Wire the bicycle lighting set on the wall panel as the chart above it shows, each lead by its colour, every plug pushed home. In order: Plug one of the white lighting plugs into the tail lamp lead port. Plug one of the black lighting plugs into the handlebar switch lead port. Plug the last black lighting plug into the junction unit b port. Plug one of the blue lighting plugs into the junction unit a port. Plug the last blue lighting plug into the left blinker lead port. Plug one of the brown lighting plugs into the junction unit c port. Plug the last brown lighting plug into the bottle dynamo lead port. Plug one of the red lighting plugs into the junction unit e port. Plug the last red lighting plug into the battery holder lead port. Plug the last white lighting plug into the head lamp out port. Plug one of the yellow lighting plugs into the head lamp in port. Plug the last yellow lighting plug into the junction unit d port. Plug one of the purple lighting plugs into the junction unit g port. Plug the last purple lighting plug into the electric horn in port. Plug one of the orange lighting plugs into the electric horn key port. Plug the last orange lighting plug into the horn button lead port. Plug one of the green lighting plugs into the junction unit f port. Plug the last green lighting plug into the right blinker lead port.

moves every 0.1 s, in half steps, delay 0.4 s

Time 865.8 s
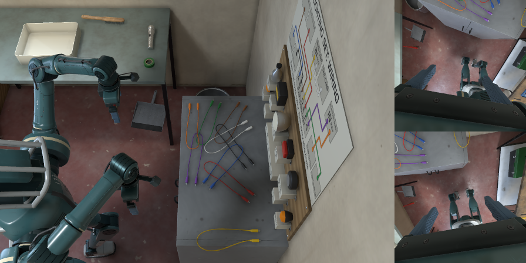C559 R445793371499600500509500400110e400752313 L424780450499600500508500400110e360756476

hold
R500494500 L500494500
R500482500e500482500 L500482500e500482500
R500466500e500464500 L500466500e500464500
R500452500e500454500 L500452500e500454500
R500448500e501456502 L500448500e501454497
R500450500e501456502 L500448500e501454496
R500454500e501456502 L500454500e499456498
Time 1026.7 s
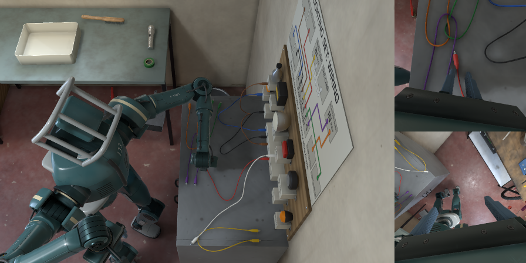C559 R436774319499600500453500412110e371749297 L507878448506588547599500486024e500811494

L490500527
L496500525
L499500522
L500504513
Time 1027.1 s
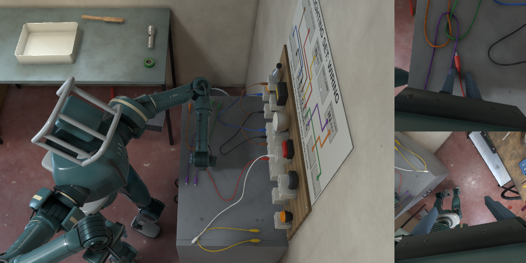C559 R436774319499600500453500412110e371749297 L506879450506588547599500486024e498811496

L501506504
hold
hold
L500504500500500500476
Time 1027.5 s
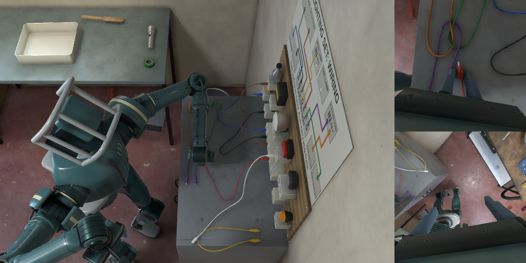C559 R436774319500600500453500412110e371749297 L504879455507588546599500486024e495810502

hold
hold
hold
hold
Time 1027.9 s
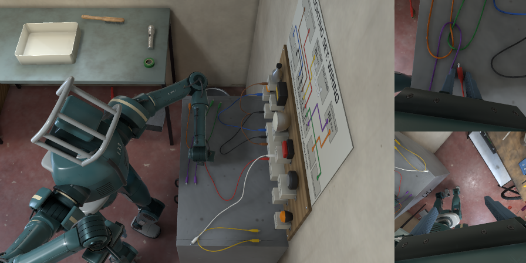C559 R436774319500600500453500412110e371749297 L504880456507588547599500486023e495810501

hold
hold
hold
L506498506
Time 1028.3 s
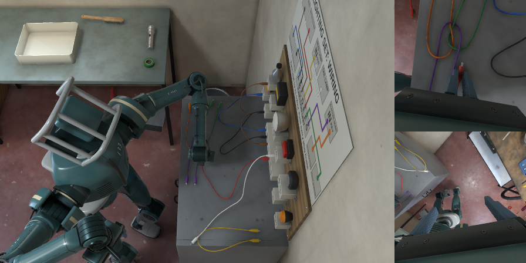C559 R436774319500600500453500412110e371749297 L504880455507588547599500486011e495811501

L515492512500498500500
L520490516500496500500
L522496516500496500500
L520502514
L514506510500498500500
L508506506
L503504501500500500510
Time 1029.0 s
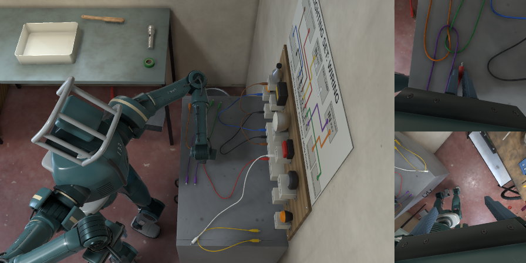C559 R436774319499600500453500412110e371749297 L506878458506588547599500487011e494810503

L500502500500500500508
hold
hold
hold
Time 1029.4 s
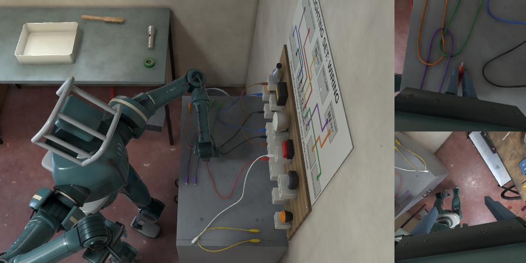C559 R436774319500600500453500412110e371749297 L509879460505588547599500489011e493809504

hold
hold
hold
hold
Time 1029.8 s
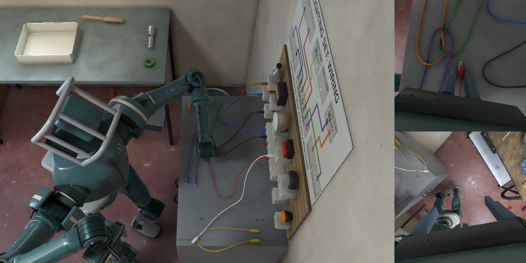C559 R436774319500600500453500412110e371749297 L510880460505588547599500489019e493809504

hold
L501500504500490500503
L501498508500482500500
L499500511500478500500
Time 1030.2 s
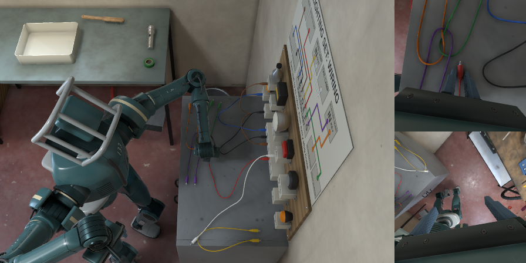C559 R436774319500600500453500412110e371749297 L509880460505588547599500489019e493809504

L499502509500482500500
L499504504500488500500
L501504502
hold
